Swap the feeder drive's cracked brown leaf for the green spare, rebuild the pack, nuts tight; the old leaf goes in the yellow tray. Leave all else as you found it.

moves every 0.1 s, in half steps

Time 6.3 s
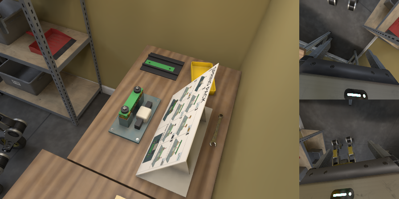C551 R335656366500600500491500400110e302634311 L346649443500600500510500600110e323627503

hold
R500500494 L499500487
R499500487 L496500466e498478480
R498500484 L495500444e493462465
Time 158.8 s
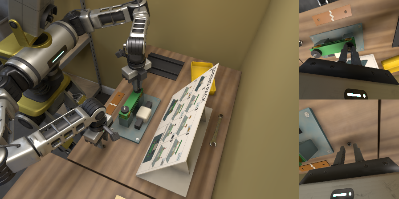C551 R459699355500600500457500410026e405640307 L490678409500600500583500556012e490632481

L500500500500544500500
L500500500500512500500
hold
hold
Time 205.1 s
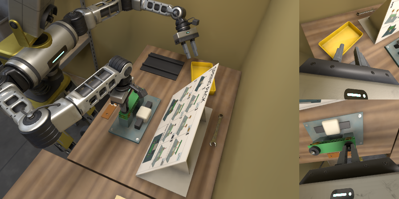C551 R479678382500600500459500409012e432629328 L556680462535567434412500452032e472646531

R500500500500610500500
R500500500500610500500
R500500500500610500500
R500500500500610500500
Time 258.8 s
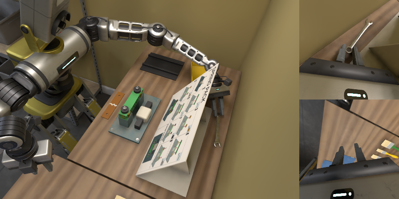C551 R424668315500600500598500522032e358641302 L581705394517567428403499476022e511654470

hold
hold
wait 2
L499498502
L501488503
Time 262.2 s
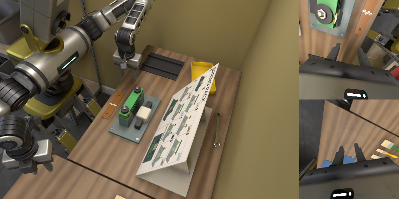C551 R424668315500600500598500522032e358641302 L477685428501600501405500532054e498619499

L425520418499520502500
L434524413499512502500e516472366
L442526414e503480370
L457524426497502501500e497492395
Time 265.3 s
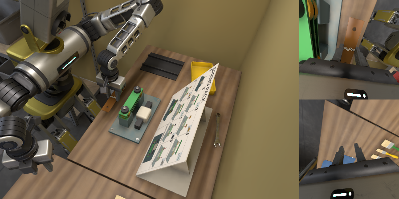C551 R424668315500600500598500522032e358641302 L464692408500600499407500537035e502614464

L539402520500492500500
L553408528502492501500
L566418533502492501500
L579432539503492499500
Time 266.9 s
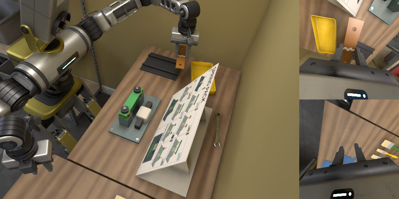C551 R424668315500600500598500522032e358641302 L540665446499600499401499516035e498623503

L593548547501492498500
L585564541501492498500
L574574535501494498500
L551570523503496499500
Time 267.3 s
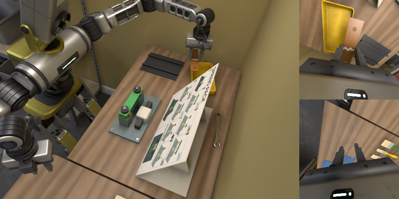C551 R424668315500600500598500522032e358641302 L557679455499600499401499511035e501629501

L527558513503496497500
L511534505
hold
hold
hold
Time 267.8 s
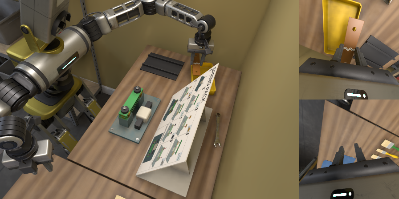C551 R424668315500600500598500522032e358641302 L559685456500600500400500510035e502632500

hold
L515510489
L531520478
L540530471500498500500e522506446
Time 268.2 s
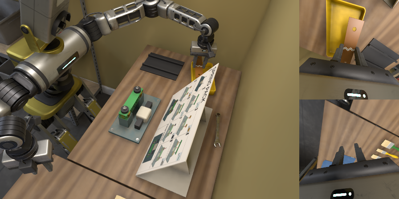C551 R424668315500600500598500522032e358641302 L564688452500600500400500510035e504633496

L539538473
L526546483
L514552493
L505548498
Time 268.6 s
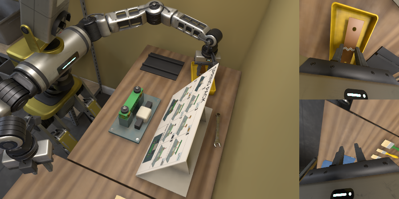C551 R424668315500600500598500522032e359641302 L569698449500600500400500509035e508637487

L503544499
L500536500
L500528500
L500516500
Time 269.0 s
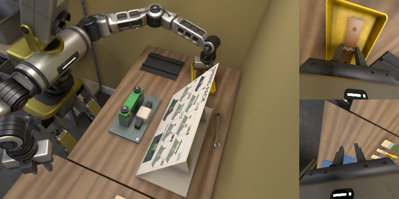C551 R424668315500600500598500522032e358641302 L569705449500600500400500509035e508640487

L500504500500500500515
L500500500500500500511
hold
hold
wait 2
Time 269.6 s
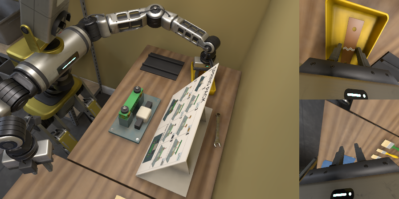C551 R424668315500600500598500522032e358641302 L569705449500600500400500509046e508641487

hold
hold
L500474500
L500448500
L497434501
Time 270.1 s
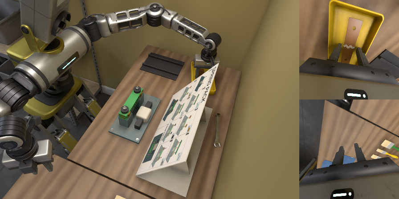C551 R424668315500600500598500522032e358641302 L569700449500600500400500509046e508638487

L494434504500502500524
L491446507500518500500
L487458512500540500500
L475460518499564502500
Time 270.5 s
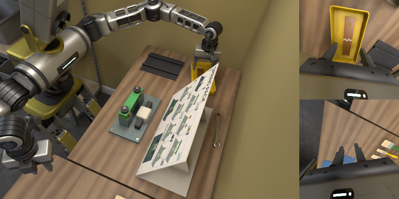C551 R424668315500600500598500522032e358641302 L567688451501600500403500524070e506634490

L466454525499584502500e481478542
L462452530500594500500
L461454527502592501500
L469464522502574501500
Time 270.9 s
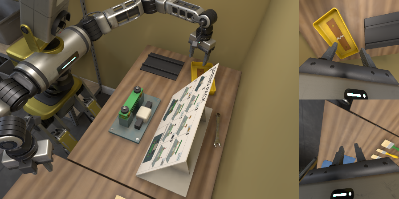C551 R424668315500600500598500522032e358641302 L559678457500600500438500578070e502630500

L481474516500550500500
L490486509499526502500
hold
hold
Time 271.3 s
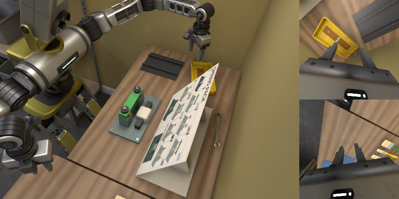C551 R424668315500600500598500522032e358641302 L556674459500600500458500591070e500630503

hold
hold
hold
hold
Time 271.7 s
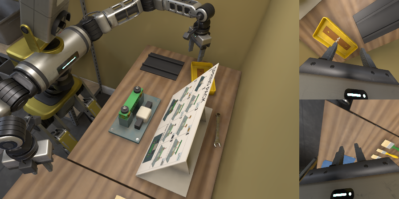C551 R424668315500600500598500522032e358641302 L556674459500600500458500591070e500630503

hold
hold
hold
hold
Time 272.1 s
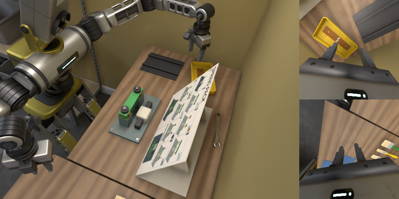C551 R424668315500600500598500522032e358641302 L556674459500600500458500591070e500630503

done
